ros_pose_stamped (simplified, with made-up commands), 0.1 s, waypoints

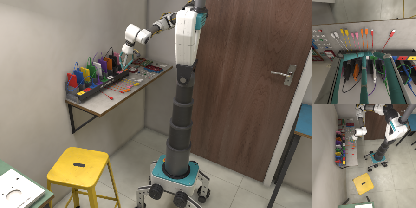R 471 -177 997, 32 -18 -93, 69 71 10, 0, tips 0 -5 200, 6 4 200, -6 4 200. Base. Camera -278 1326 1737, 27 -81 -52, -94 -34 4
pose: {position: {x: 0.4710, y: -0.1769, z: 0.9967}, orientation: {x: 0.378, y: 0.907, z: -0.022, w: 0.184}}
gripper: {position: 0.0004}
thumb: {thumb_x: 0.0000, thumb_y: -0.0052, thumb_z: 0.1999}
index: {index_x: 0.0061, index_y: 0.0039, index_z: 0.1999}
middle: {middle_x: -0.0062, middle_y: 0.0041, middle_z: 0.1997}
base: {forward: 0.0000, left: 0.0000, turn_left: 0.000}

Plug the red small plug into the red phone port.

pose: {position: {x: 0.4648, y: -0.1496, z: 0.9948}, orientation: {x: 0.535, y: 0.844, z: -0.004, w: 0.031}}
gripper: {position: 0.0000}
thumb: {thumb_x: 0.0000, thumb_y: 0.0012, thumb_z: 0.1972}
index: {index_x: -0.0011, index_y: -0.0001, index_z: 0.1972}
middle: {middle_x: 0.0001, middle_y: 0.0001, middle_z: 0.1970}
base: {forward: 0.0002, left: 0.0004, turn_left: 0.000}
